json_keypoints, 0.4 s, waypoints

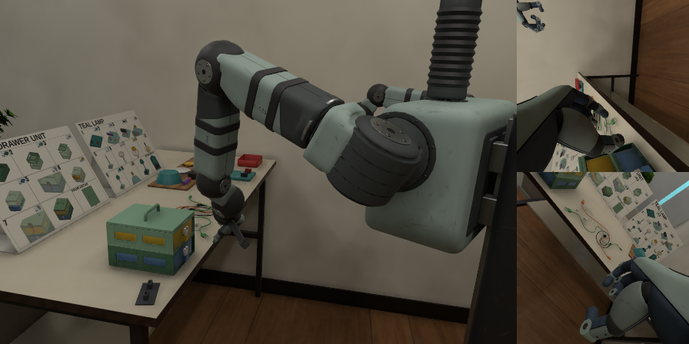R 494 -362 989, 0 0 -100, 87 49 0, 22, tips 13 14 91, 14 61 92, 5 37 62, -9 34 55. L 512 69 884, 57 5 -82, -19 98 -7, 18, tips 13 -18 105, 13 -61 105, 5 -37 63, -9 -34 55. Base. Camera -167 724 1323, 63 -73 -27, -75 -66 4
{"right": {"points": [494.5, -361.5, 1108.8, 475.8, -372.2, 988.8, 512.6, -351.2, 988.7], "thumb": [13.4, 14.0, 91.1], "index": [13.8, 61.2, 91.7], "middle": [5.1, 36.8, 62.5], "ring": [-8.7, 33.5, 55.3]}, "left": {"points": [443.9, 62.6, 982.4, 508.7, 87.7, 882.7, 515.9, 50.2, 885.3], "thumb": [12.7, -17.8, 104.5], "index": [12.6, -60.9, 105.4], "middle": [5.4, -36.7, 62.5], "ring": [-8.6, -33.5, 54.9]}, "base": [0.0, 0.0, 0.000]}

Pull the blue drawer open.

{"right": {"points": [530.7, -385.3, 1059.0, 514.2, -393.4, 939.0, 548.0, -377.5, 939.1], "thumb": [14.0, 17.9, 90.4], "index": [14.1, 59.0, 91.7], "middle": [5.0, 36.5, 62.5]}, "left": {"points": [418.3, 53.5, 948.6, 505.2, 63.5, 864.2, 502.2, 25.2, 865.4], "thumb": [12.5, -18.0, 104.5], "index": [12.6, -60.8, 105.4], "middle": [5.4, -36.7, 62.4], "ring": [-8.6, -33.8, 54.3]}, "base": [0.2, 0.0, 0.000]}
